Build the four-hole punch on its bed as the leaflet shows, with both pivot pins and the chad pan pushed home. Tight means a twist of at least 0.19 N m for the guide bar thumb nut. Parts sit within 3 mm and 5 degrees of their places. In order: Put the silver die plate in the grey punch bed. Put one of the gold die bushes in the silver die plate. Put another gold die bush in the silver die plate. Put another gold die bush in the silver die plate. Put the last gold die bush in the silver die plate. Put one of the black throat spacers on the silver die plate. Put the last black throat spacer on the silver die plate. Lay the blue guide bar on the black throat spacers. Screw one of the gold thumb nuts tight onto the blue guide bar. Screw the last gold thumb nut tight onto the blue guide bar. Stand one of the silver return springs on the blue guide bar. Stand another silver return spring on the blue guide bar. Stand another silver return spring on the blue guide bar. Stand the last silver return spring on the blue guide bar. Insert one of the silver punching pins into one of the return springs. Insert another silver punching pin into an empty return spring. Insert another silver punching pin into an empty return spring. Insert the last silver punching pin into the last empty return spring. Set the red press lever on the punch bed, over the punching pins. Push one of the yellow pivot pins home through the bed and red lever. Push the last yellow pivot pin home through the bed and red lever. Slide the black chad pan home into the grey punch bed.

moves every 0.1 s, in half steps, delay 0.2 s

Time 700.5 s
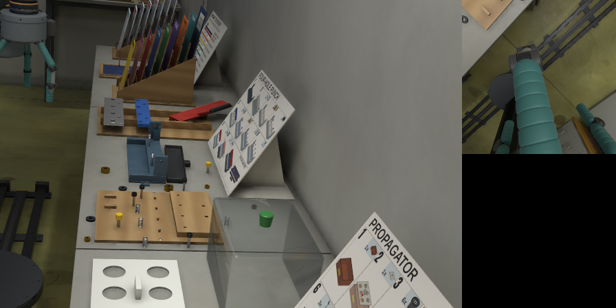C521 R389623628499600501517501401128e371517674

hold
R509498515500498500500
R521496536500492502500
R535494561500488502500
R548492580502484504500
R553492588502482504500
R553492588502482504500
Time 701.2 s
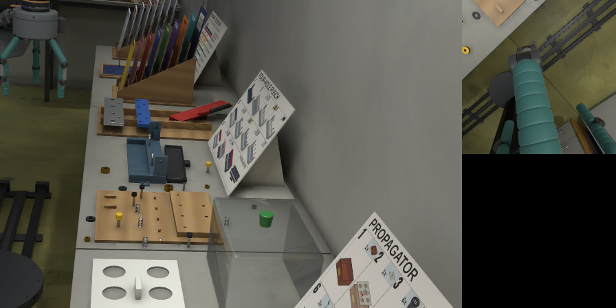C521 R396622640498600501525501403128e374514683

R553490588502482504500
R553490588504480502500
R553492590504480502500
R551492588502482504500
R551492588502482504500
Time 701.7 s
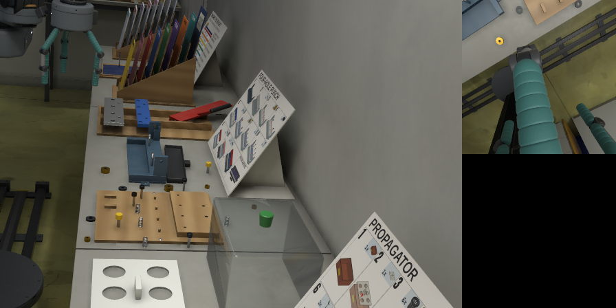C521 R411619664495600501542503409128e381510699

R555490589504482502500
R553490588504482502500
R553490588502482502500
R553492588502482504500
R551492588504482504500
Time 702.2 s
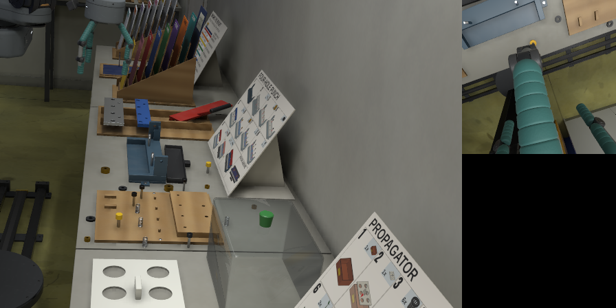C521 R425616689491600500557505418128e388509713

R546492576504484502500
R535494559502486500500
R519498536
R507500513
R502500500
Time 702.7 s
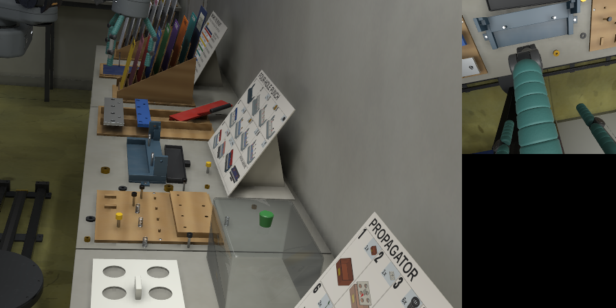C521 R435615707489599500567507426128e395510721

hold
hold
R500502500
R500512500e500514500
R498526500e500528500
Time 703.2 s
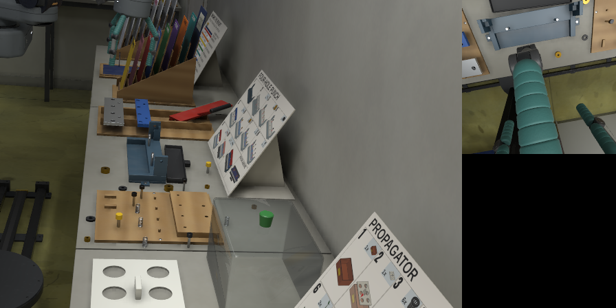C521 R436615707489599500567508426128e395510721

R500538500e500538500
R500546500e504542498
R500550500e504542498
R500544500500498500500e502540500
R500540500e500540500
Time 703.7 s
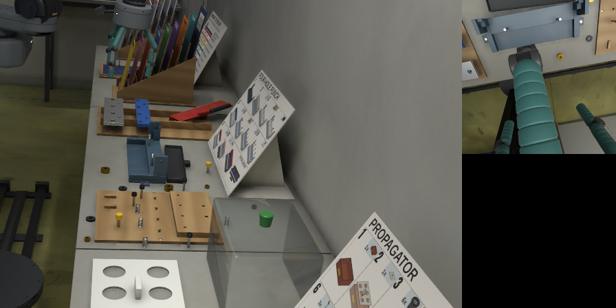C521 R436626707489599500567508426128e396520721

R500538500e500540500
R500540500e500540500
R500540500e500540500
R500540500e500540500
R500540500e500540500
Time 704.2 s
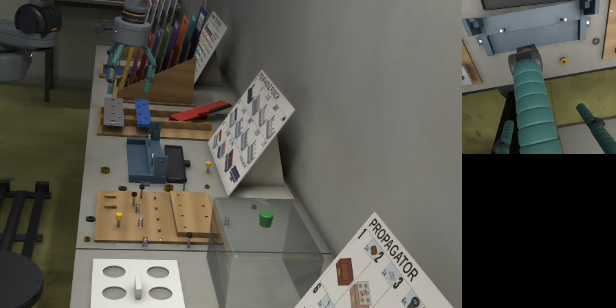C521 R436636707489599500567508427128e396529721

R500538500e500540500
R500538500e500540500
R500538500e500540500
R500538500e500540500
R500536500e498540500
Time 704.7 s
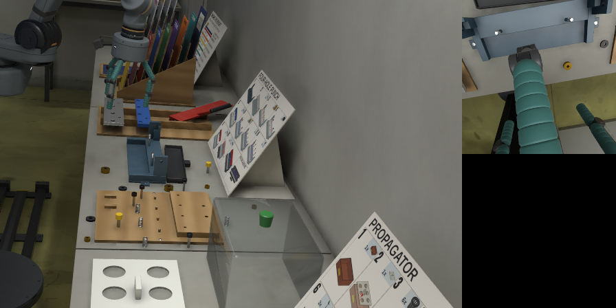C521 R436647707489599500567508427128e396540721

R500526500e494538502
R500514500e496522502
R500504500
hold
hold
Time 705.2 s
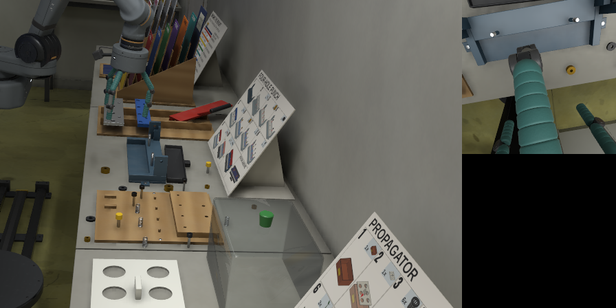C521 R436653707489599500568508427128e395549721

hold
R500500504500500500479
R494492520
R491488541500502498500
R485498569
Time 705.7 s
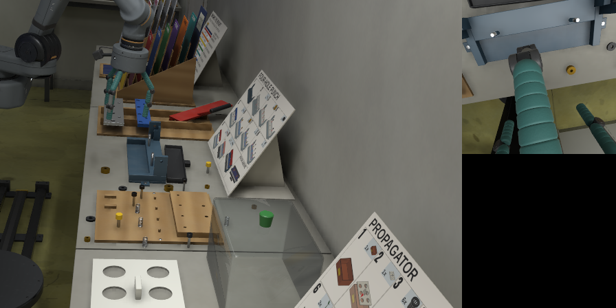C521 R435653708489599500567508427124e394549722

R479512591500502498500
R478520599498502498500
R478520599500502496500
R478518599
R478518599500502498500
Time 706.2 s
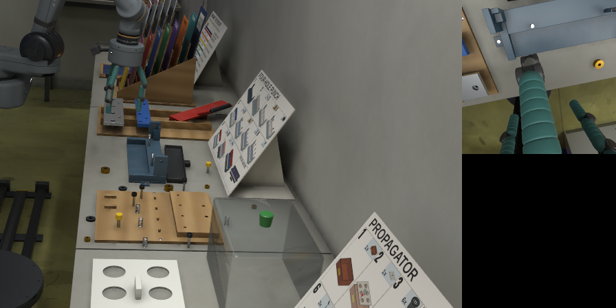C521 R430655732492600500566505425107e388546735

R478520599500502496500
R478520601
R476518598502500496500
R478518599500502496500
R478518599
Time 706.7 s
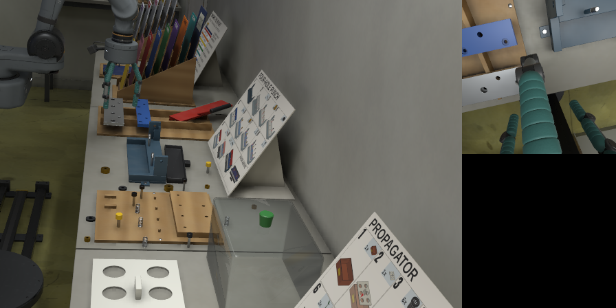C521 R424660756495600499565503424107e386546746

R478518599502502498500
R478518599502502496500
R479518593
R482522573502500496500
R490524547
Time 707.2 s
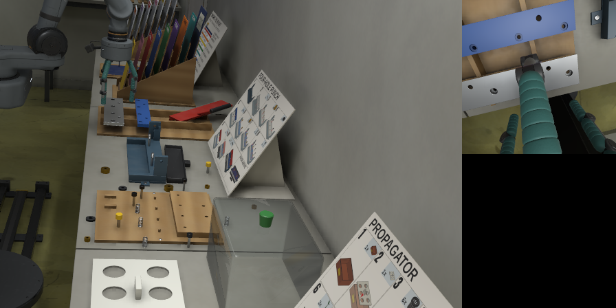C521 R418666785498600499564500423107e385547766

R494514522
hold
hold
R502500498500500500500
hold
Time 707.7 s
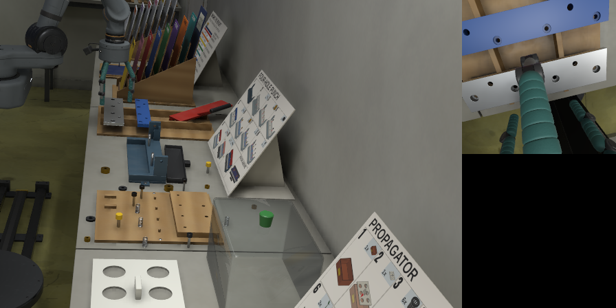C521 R416669792500600499564500423107e386548771

hold
R496522504
R491544507
R494548506
R496536504
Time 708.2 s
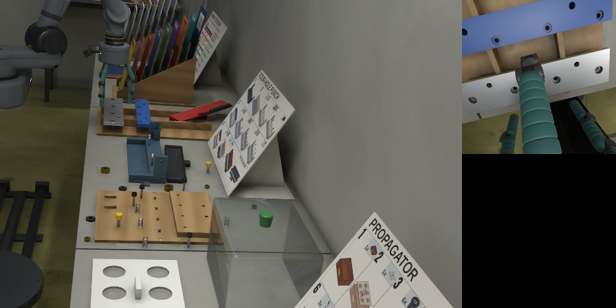C521 R416672792499600499564500423107e388549773

R498518500
hold
R500500500
R500500500500500500477
hold
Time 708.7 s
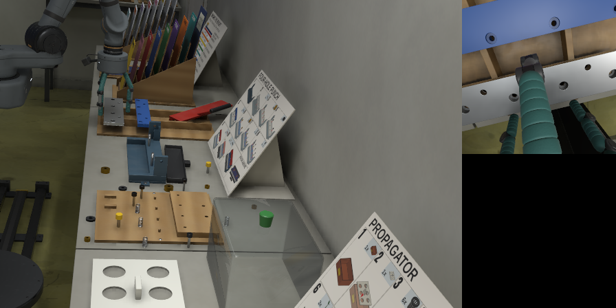C521 R415679793499600499564500423107e393552778

hold
hold
hold
hold
hold
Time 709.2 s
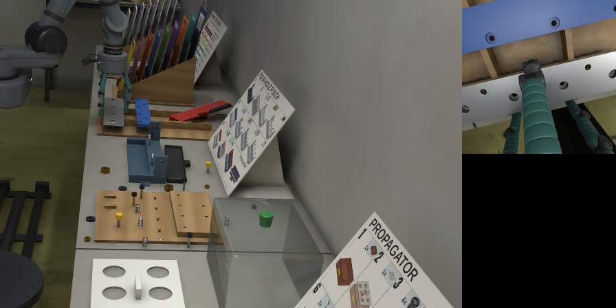C521 R415679793499600499564500423093e393552778

hold
hold
hold
R507486485
R515472463
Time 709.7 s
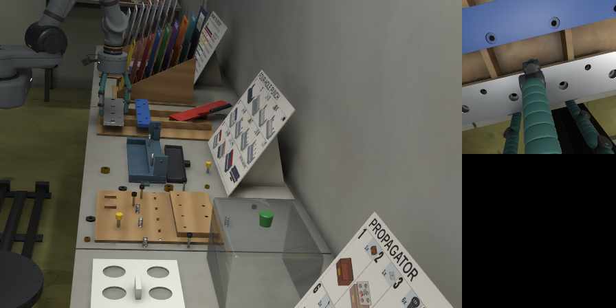C521 R415679793499600499564500423093e393552778

R527468436502500500500
R535472414
R539476407
R539476407
R539478407
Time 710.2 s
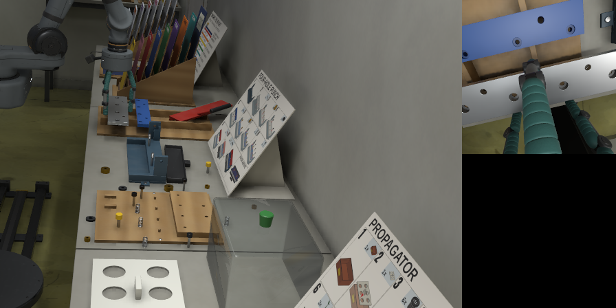C521 R422672775499600500564501423093e393549762

R539478407
R539478407
R539478407
R539478407
R539478407
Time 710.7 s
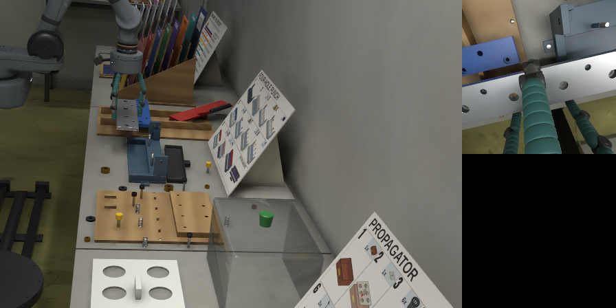C521 R433666749498600500564501423093e395548745

R539480407
R539480407
R539478407
R539478407
R539488411
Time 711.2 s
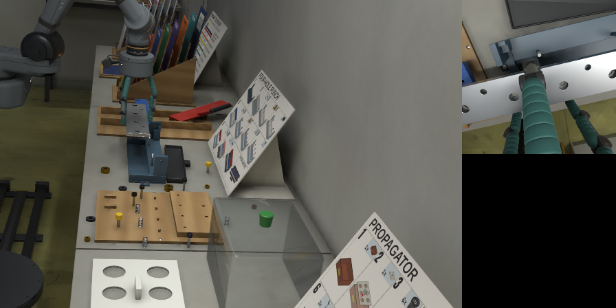C521 R444661724498600500564502423093e399550730

R534502420
R522522448
R510534477
R502524494
hold
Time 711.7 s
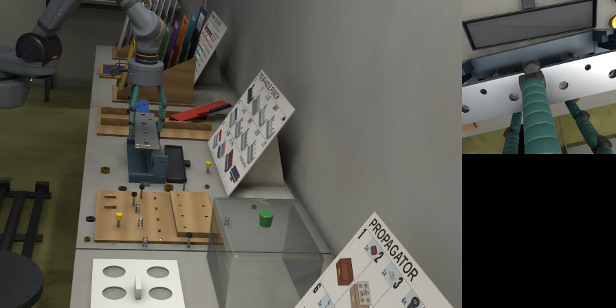C521 R452665706498600500564502423093e407555719

hold
hold
R500510502
R502522502
R502524502
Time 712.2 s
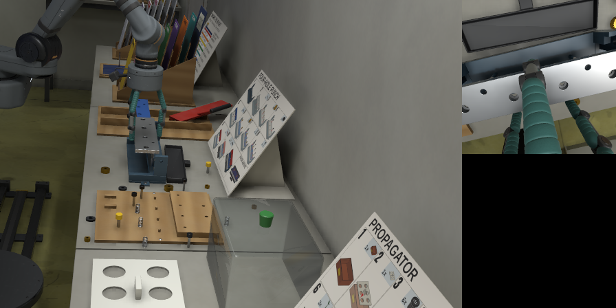C521 R452667707499600500564501423093e408556719

R500518500500500498500
R498510500
R500504500
R500502500
hold
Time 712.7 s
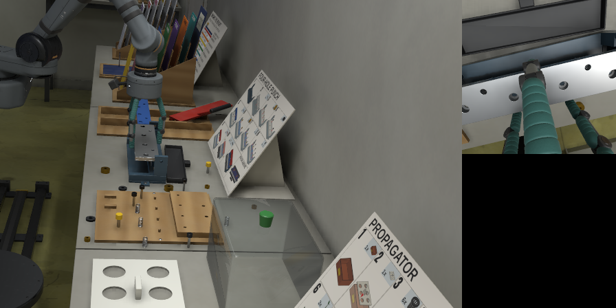C521 R452672707499600500564501423093e410557719

hold
hold
R500506500
R500516500
R498516500498500500500
R500508500
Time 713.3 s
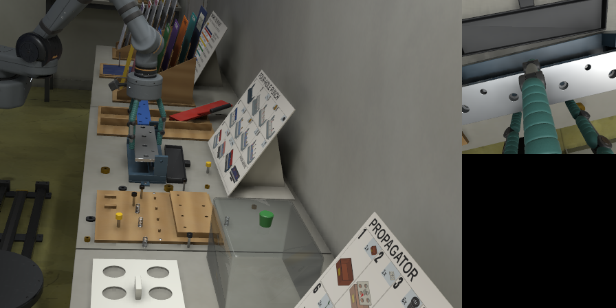C521 R452673707499600500564501423093e411558718

hold
hold
hold
hold
R500508500
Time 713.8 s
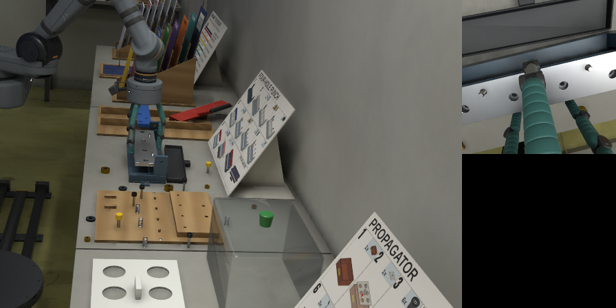C521 R452676707499600499564500423093e413559718

R498520500
R498522500
R500516500
R500510500
R500508500502500500510
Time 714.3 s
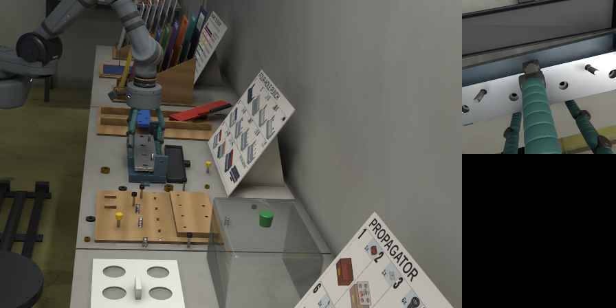C521 R452681707499600499564500423093e415561718

R498504500500500500509
hold
R500502500
hold
hold
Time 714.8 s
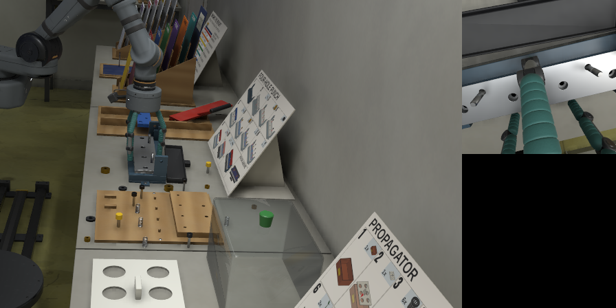C521 R452682707499600499564500423102e416562717

hold
hold
R500478500
R500456500
R498436500
R498428502
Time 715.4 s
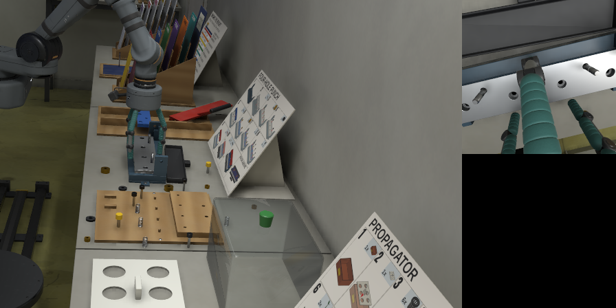C521 R452679707499600499564500423102e415561718

R500438500
R500456500
R502476500
hold
hold
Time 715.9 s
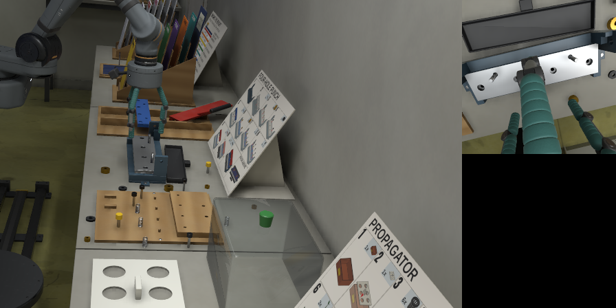C521 R452663707499600499564500423102e406554720

hold
hold
B500495500
B500487500
B500478500
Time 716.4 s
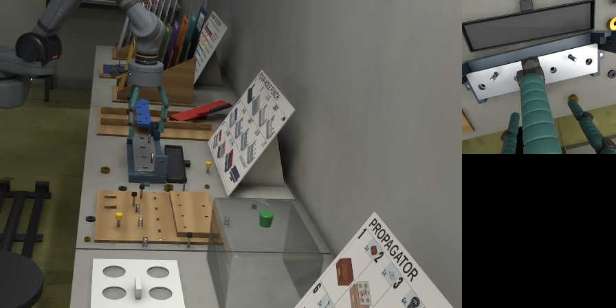C521 R452663706499600499564500423102e406554719

B500469500
B500461500
B500454500
B500448499
B500442499
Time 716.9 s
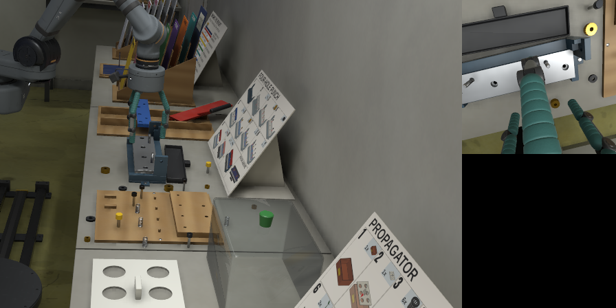C521 R455663689499600499564500423102e409554702

B500437500
B500434500
B501432500
B501432500
B500432500
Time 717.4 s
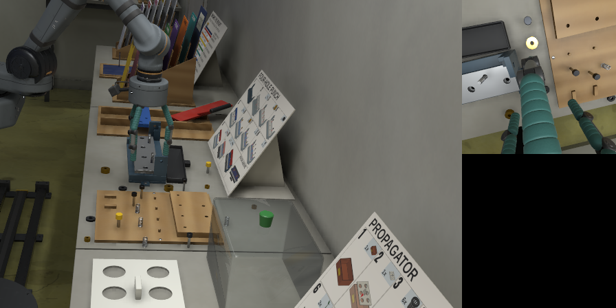C521 R461663654499600499564500423102e415554667

B500433499
B500436499
B500439500
B500445500
B500450500
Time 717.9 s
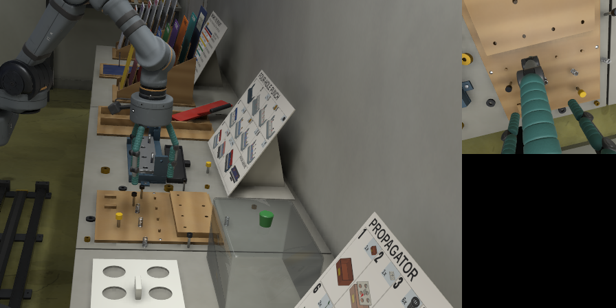C521 R467663618499600500564500423102e421554632

B500457500
B501465500
B501474500
B499482500
B499491500
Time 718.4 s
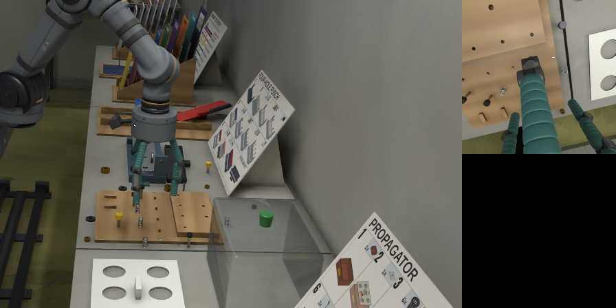C521 R471663596499600500564500423102e425554610

hold
hold
hold
hold
hold
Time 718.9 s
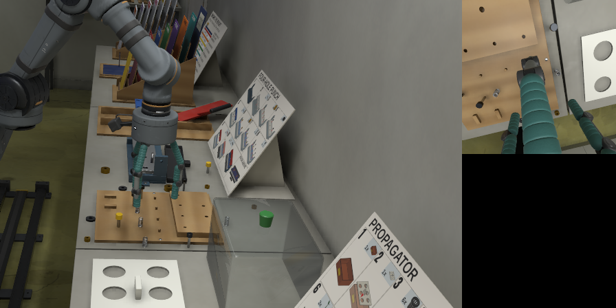C521 R471663595499600499564500423102e425554608

hold
R498502500500502500460
R486506495500510500460
R475510490500520500460
R463516485500528500460
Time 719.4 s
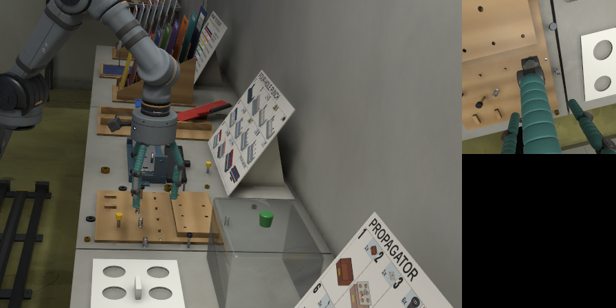C521 R469664594499600499561500421098e424554608

R453522480500534500460
R451522480500536500460
R451522480500538500460
R451522480500538500461
R451522480500538500500
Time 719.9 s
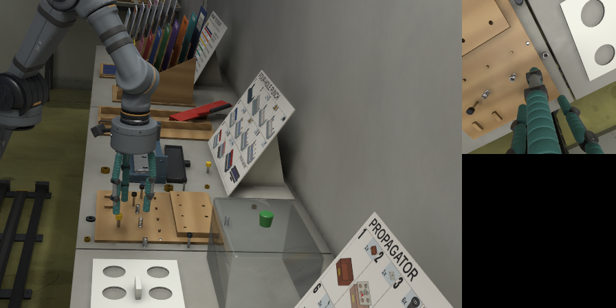C521 R459669590499600500537500407060e421553606

R451522480500536500500
R451522480500536502500
R451522480500536502500
R453522482500536500500
R461524487500528500500
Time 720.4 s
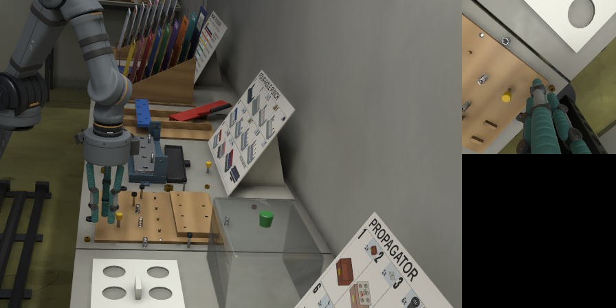C521 R444675584499600500498500400026e416552601

R475524490500520500500
R488516495
hold
R498500500500500502500
hold
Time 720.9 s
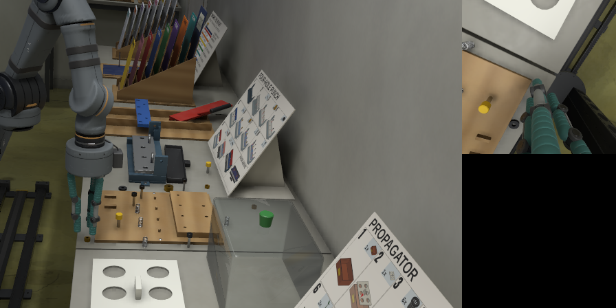C521 R438680582500600500482500402026e417553597

hold
R502500500498492498503
R502498500498484496500
R502498500498480494500
R502500500498480494500
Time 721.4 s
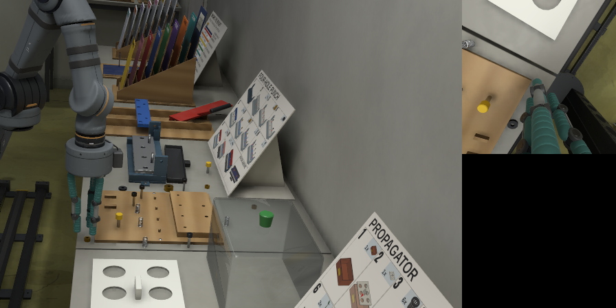C521 R438680582501600500488500401029e416553597

R500500500498480494500
R502500500496478494500
R502500498496478496500
R502500500498480496500e497498508
R502498500498480494500e497500514
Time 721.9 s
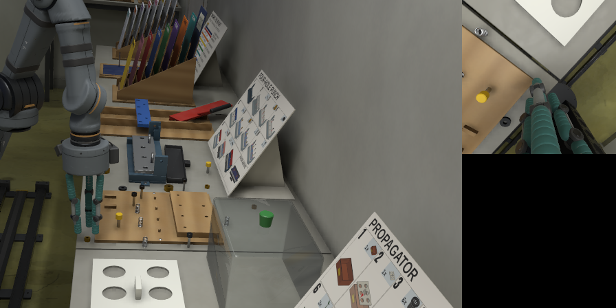C521 R439680581506600498508497400029e414552597

R500498500496480494500e497500514
R500500500496478496500e497500512
R502500500498478496500e497502510
R502500500498478494500
R502500500496478494500
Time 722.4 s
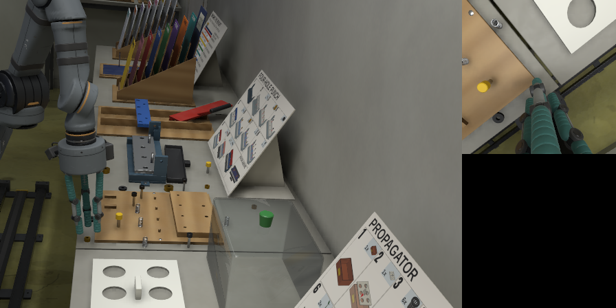C521 R439680582512599498525495403029e413551599

R500500498496480496500e495502508
R502500500498484496500
R502500502498490498500
hold
hold
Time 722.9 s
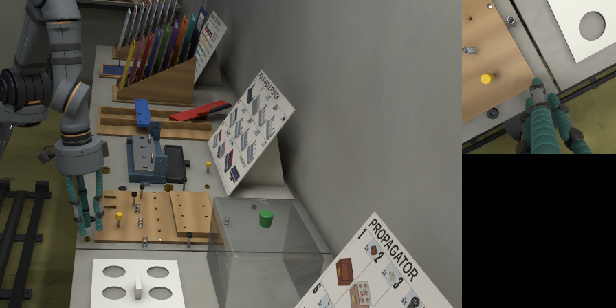C521 R440679582517599499541492409029e412552601

hold
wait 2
R498500500
R498502502
hold
R500500500
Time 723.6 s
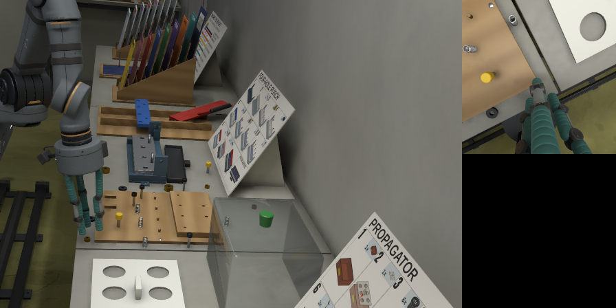C521 R439679582517599499542492409029e412552601

hold
hold
R504514500
R506528498502502500500
R504528498
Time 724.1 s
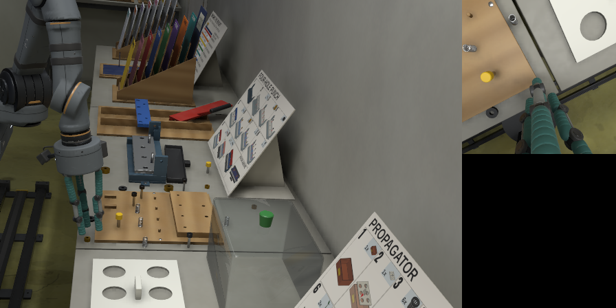C521 R439680582516599499542492410029e412552601

R502522498
hold
hold
hold
R502502500498500500482
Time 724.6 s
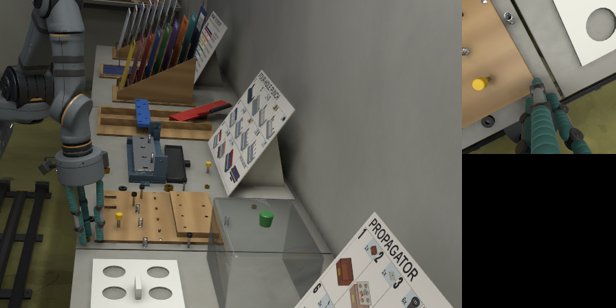C521 R440685582516599499541493409029e416557599

hold
R500502500500500500500
hold
hold
hold
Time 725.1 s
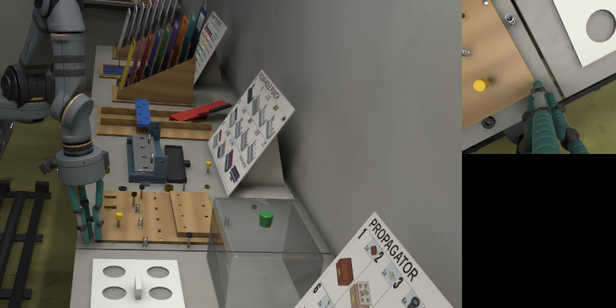C521 R441685582517599499541492409017e416557599

R500502500500500500493
hold
hold
hold
hold
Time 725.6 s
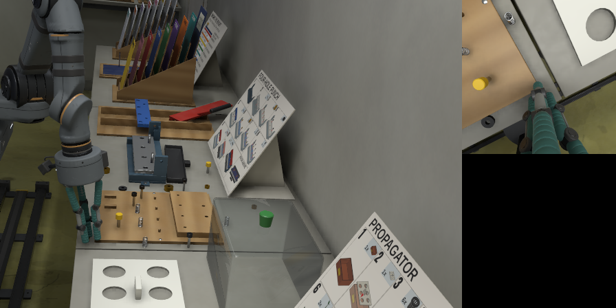C521 R440685582517599499541492409016e415557599

R502474506e489480517
R505450518e477464538
R508446549e475466568
R516456579e479476593
R520468600e484486601
R522478604e488494599
